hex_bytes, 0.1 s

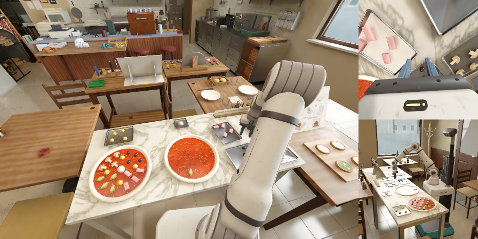R 394 611 543, 0 100 -1, 93 0 -36, 38. Base. Camera 1535, 0 67 74, 100 0 0

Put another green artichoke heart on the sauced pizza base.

9298DA8237EF800856A7F800800800
